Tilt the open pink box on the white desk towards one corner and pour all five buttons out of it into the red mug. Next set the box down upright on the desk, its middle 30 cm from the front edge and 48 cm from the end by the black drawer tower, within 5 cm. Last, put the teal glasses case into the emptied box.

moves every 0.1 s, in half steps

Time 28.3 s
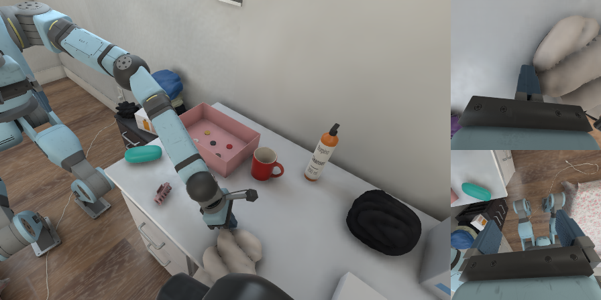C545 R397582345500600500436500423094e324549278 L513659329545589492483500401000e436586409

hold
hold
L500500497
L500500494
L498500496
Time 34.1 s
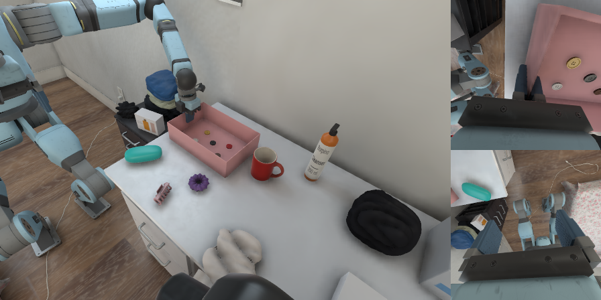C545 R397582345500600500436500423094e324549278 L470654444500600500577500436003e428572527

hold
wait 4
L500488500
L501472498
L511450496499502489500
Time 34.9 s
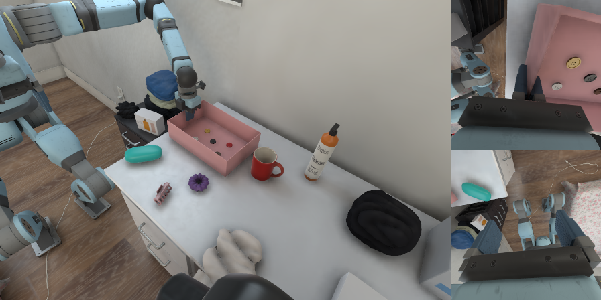C545 R398582345500600500436500423094e324549278 L470650443500600501576501436003e428572527

L524432494498502477500
L540424490500502469500
L556424484500502463500
L569430478501500459500
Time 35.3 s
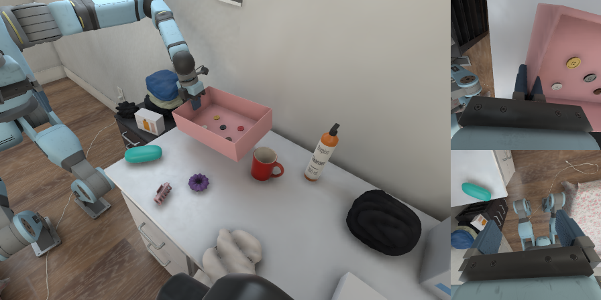C545 R398582345500600500436500423094e324549278 L480634441523597502574484435003e426570529

L576436473502498457500
L583440468504500456500
L588444465502500454500
L594450462501500456500e528478458
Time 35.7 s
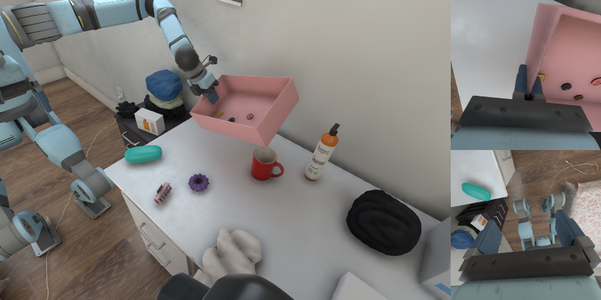C545 R398582345500600500436500423094e324549278 L499622434553585505566463435003e431568522

L595458460501500456500
L599462456502498454500
L603472451504498456500
L607480446504500456500e538490422
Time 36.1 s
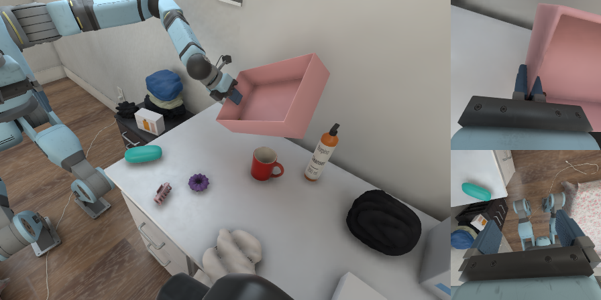C545 R398582345500600500436500423094e324549278 L521615424577564509552446434003e439564508

L607486446504502456500e536498418
L604492447504502459500e533508415
L597502449503502463500e533512407
L590510448502502464500
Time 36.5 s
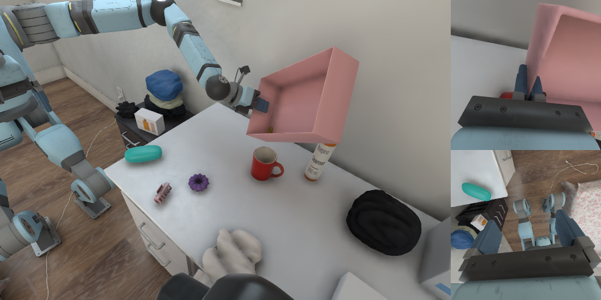C545 R398582345500600500436500423094e324549278 L541614414591541510536436432003e447565489

L580512453502502467500
L565516461502502473500
L549514468500502479500
L528510479499502486500
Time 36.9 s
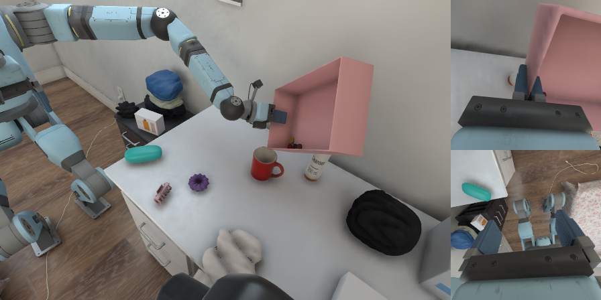C545 R398582345500600500436500423094e324549278 L557617404597521509521431430003e450571472

L515504489499502489500
L505500497
hold
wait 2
L500498500497500497500
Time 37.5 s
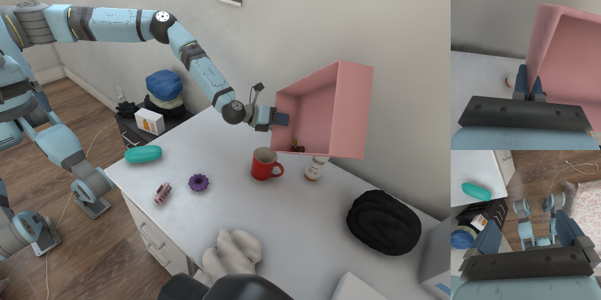C545 R398582345500600500436500423094e324549278 L558618403598518508518431430003e451573469

hold
L497498500497500495500
L494496500497500492500
L493494499499500486500
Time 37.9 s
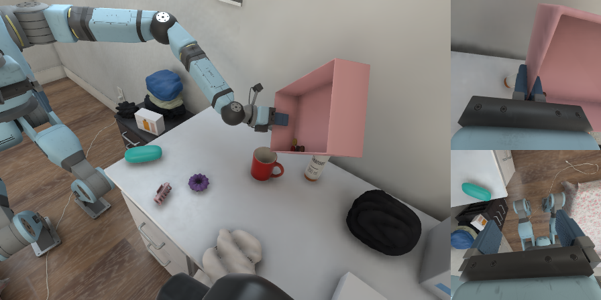C545 R398582345500600500436500423094e324549278 L558618403599515508516430431003e451574469

L490494497500500482500
L488494495500500479500e501502493
L487494497500498479500
L486492498500498479500
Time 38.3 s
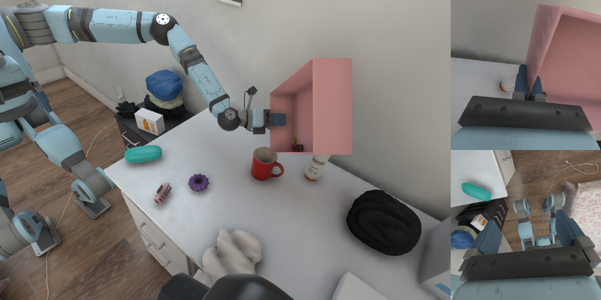C545 R398582345500600500436500423094e324549278 L556617402600501508506429430003e451575468

L486494498500500479500
L484494500501500480500
L484496500501498480500
L484496500500498479500
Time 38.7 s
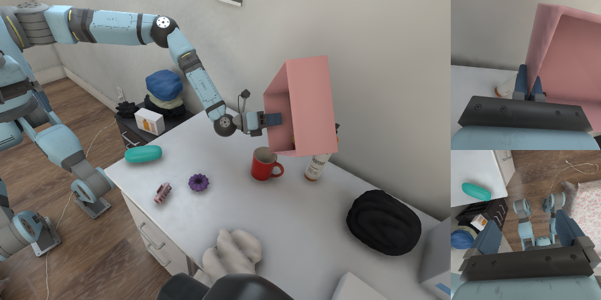C545 R398582345500600500436500423094e324549278 L552616402598484508494430429003e451577467

L486496498500500479500
L486496498500500479500
L483496498500498479500
L483498498501498480500
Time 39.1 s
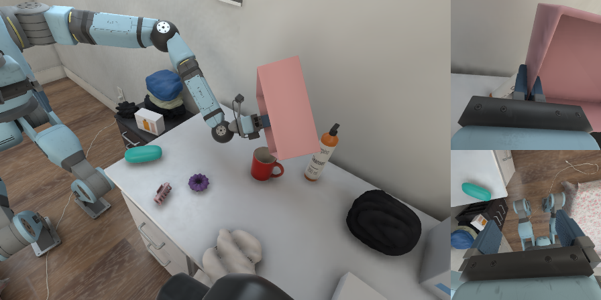C545 R398582345500600500436500423094e324549278 L548615402594468508483433428003e451580465

L484498500501500480500
L484498500500500479500e497526497
L483498498500498479500
L483500498500498479500
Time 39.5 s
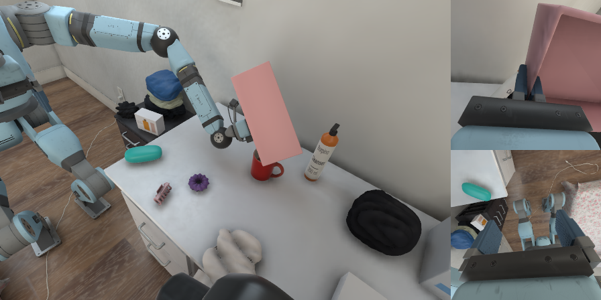C545 R398582345500600500436500423094e324549278 L545615401588453507472438427003e450584464

L483500498500500479500
L483500498500500479500
L484500500500498479500
L489500501499498486500
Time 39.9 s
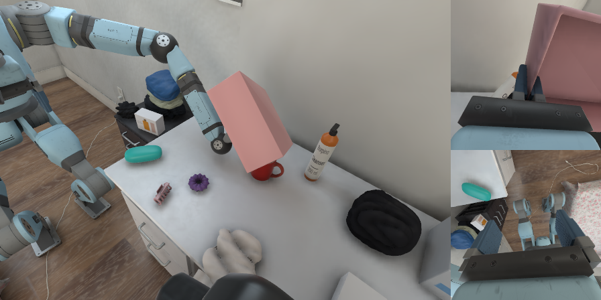C545 R398582345500600500436500423094e324549278 L541616401580440506463444426003e450588460

L493500499498500493500
hold
hold
hold
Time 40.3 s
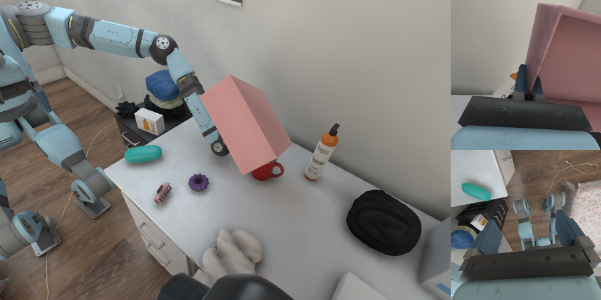C545 R398582345500600500436500423094e324549278 L540616401576436506460446426003e450589459

L504496501498500506500
L509496502498500514500
L519496503496500526500
L527494502493500536500
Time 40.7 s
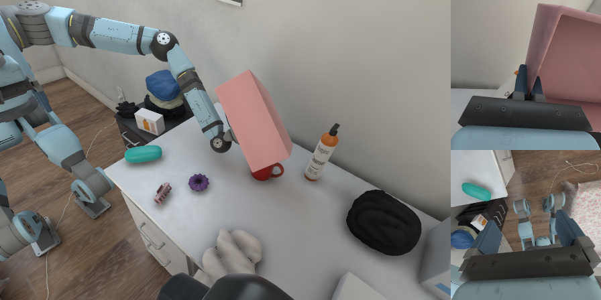C545 R398582345500600500436500423094e324549278 L543616401585448507470440426003e450587462

L534494503492500543500
L534498503492502546500
L530498499492502543500
L519498493492500543500e501472514
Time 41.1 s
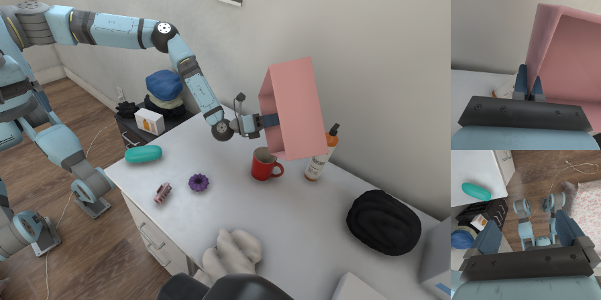C545 R398582345500600500436500423094e324549278 L550616401598480509493431428003e450581468

L497496479492496543500e502466504
L475492468492490543500e501472498
L463490457490488542500e501476490
L461490456488488542500
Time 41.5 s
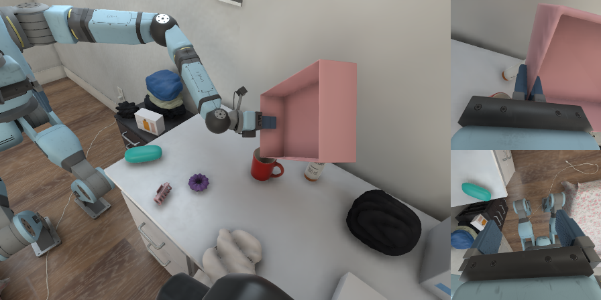C545 R398582345500600500436500423094e324549278 L545615394597516518524430432003e451575467

L457492455488488542500
L454494452486488544500
L454496450486486544500
L452498451483486544500
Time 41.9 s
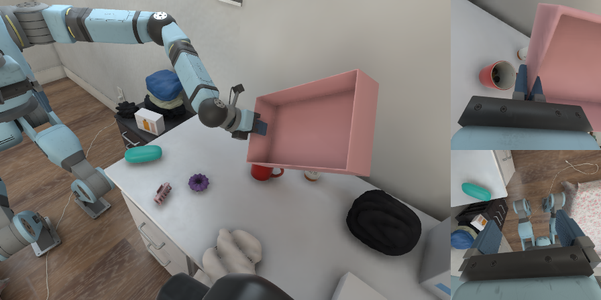C545 R398582345500600500436500423094e324549278 L535614384582551525555440442003e451572460

L451500450482486543500
L449500449481486544500
L448502447479486543500e497496458
L448502447478486541500
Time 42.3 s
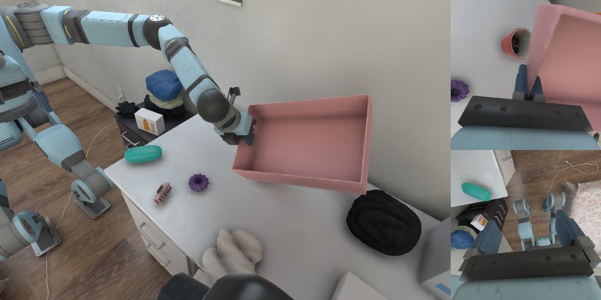C545 R398582345500600500436500423094e324549278 L525615374559577525578455455003e450571450

L451504447478486541500
L451510447476486540500
L449514446475484539500
L449520449475484539500
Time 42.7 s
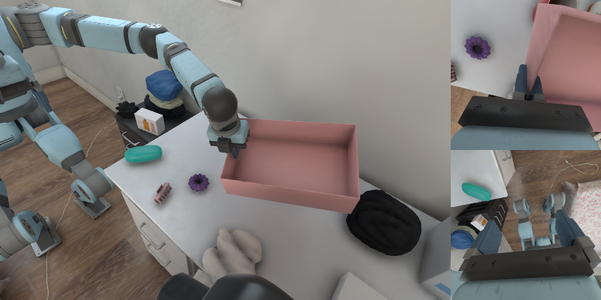C545 R398582345500600500436500423094e324549278 L512619361521597513595483473003e449575441

L451536450473486538500
L455552454473486535500
L474566472483492520500e497536485
L492572488493498505500e495530496
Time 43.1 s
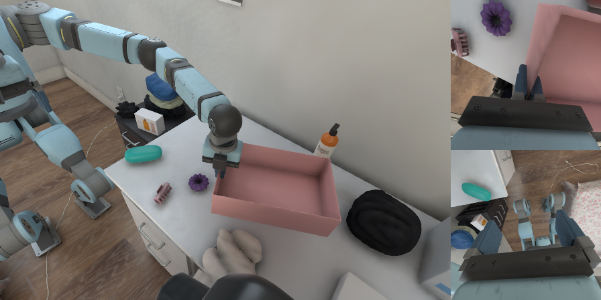C545 R398582345500600500436500423094e324549278 L504631353498600500598502482003e447583435

L498560499
L500542500
L501522498
L500512500
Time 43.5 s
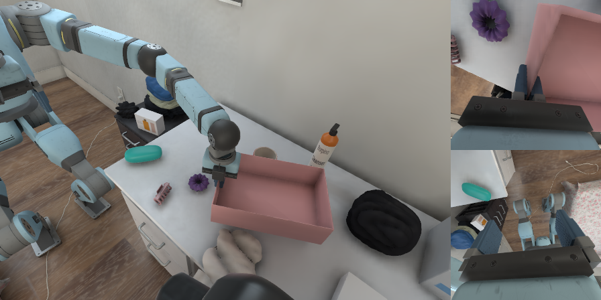C545 R398582345500600500436500423094e324549278 L504640353498600499598502482003e446588434

hold
L500500500500500494500
L500498500
hold
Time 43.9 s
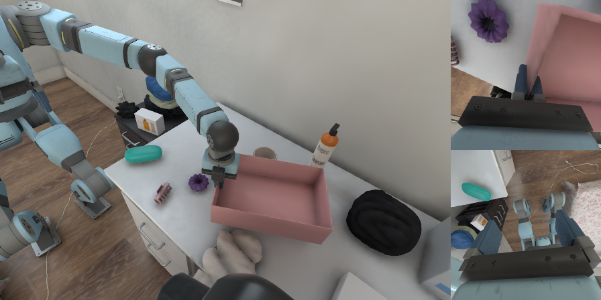C545 R398582345500600500436500423094e324549278 L504641353499600499598501482003e446588435

hold
L503500503501500496500
L503506508
L502516513
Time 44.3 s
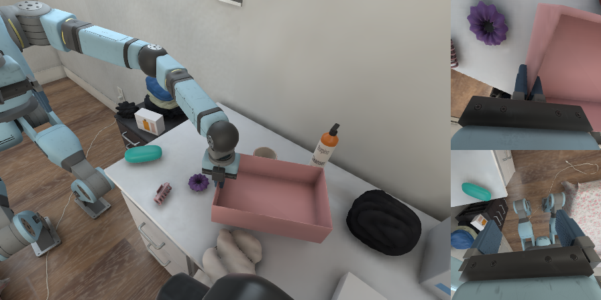C545 R397582345500600500436500423094e324549278 L504642354500600500598500482003e446588435

L504526514
L504532511
L502534507
L502530501501500496500
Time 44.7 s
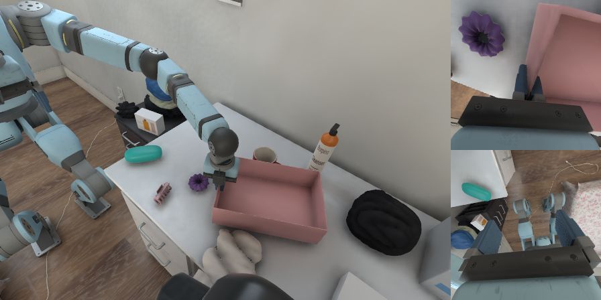C545 R398582345500600500436500423094e324549278 L505650356500600500598500482003e446592437

L500526500
L500518500
L502508501
L501500498
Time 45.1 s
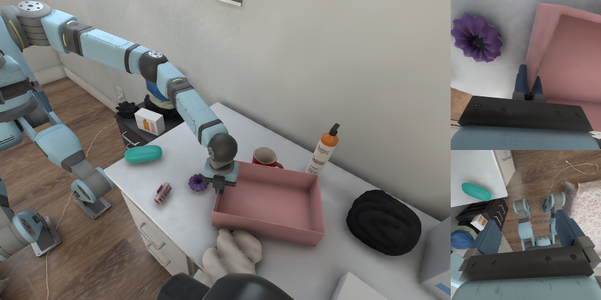C545 R398582345500600500436500423094e324549278 L505653356500600501598500482003e446594436

hold
L500498500
hold
hold
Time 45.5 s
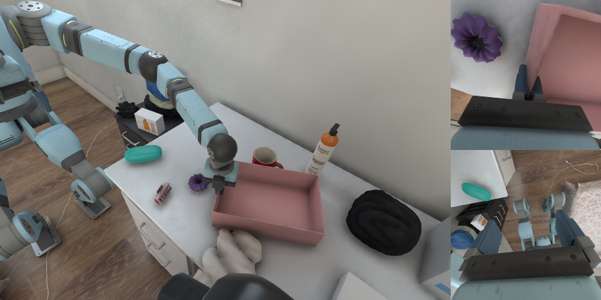C545 R398582345500600500436500423094e324549278 L505653356501600501598500482003e446594436

L501498498497498497500
L501500496496496499500
L500502497
L501502498
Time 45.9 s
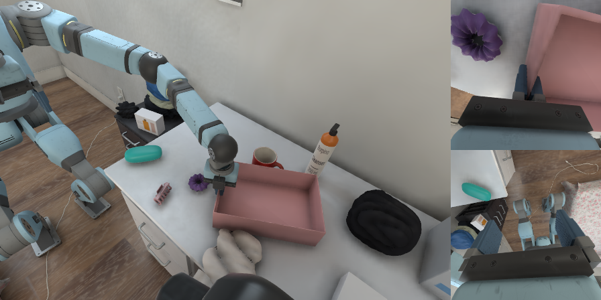C545 R398582345500600500436500423094e324549278 L505654356500600499599500484003e445595436

hold
L500500500
hold
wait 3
L501498498498498499500
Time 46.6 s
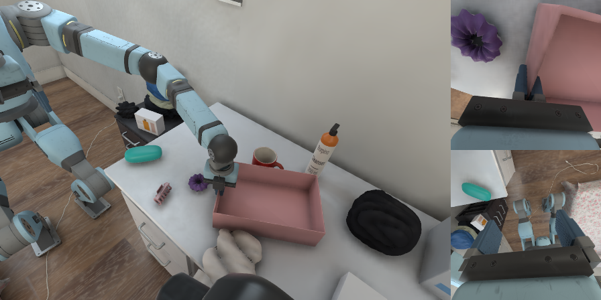C545 R397582345500600500436500423094e324549278 L505654356500600500599500484003e445595436

hold
hold
L500498500500498503529
hold
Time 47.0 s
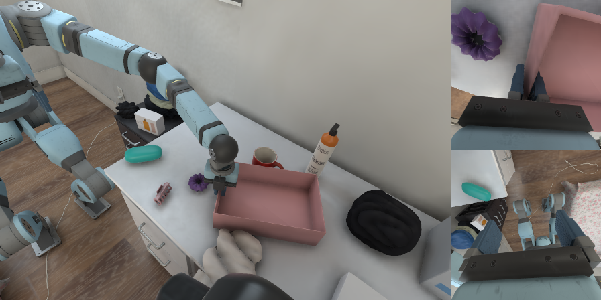C545 R397582345500600500436500423094e324549278 L505654356499600500599501485011e445595435

hold
L500502500
hold
hold
L500492500
